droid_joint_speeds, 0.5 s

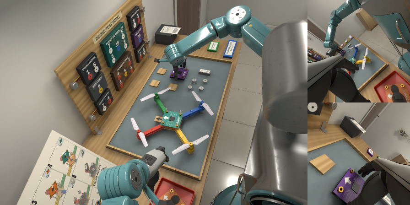R joints 119 43 -125 87 71 -89 130, 589 -398 37, 0 -2 -100, 9 -100 2, 91, tips 15 -6 124, 21 100 125, 4 100 126. L joints 129 71 -99 128 123 -63 -32, 395 194 182, 0 0 -100, -8 100 0, 96, tips 15 12 123, 21 -104 125, 4 -106 125. Torso joints 171. Base. Camera 234 378 778, 38 -54 -75, -88 -47 -11

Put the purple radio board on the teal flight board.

[-0.01, 0.00, 0.00, 0.00, 0.00, 0.00, 0.01, 0.27, 0.000, 0.025, 0.000, 0.000, -0.025, 0.000, 0.000, -0.023, 0.000, 0.00, 0.00, 0.00, 0.00, 0.00, 0.00, 0.00, 0.00, 0.000, 0.000, 0.000, 0.000, 0.000, 0.000, 0.000, 0.000, 0.000, 0.000, 0.000, 0.000, 0.000]
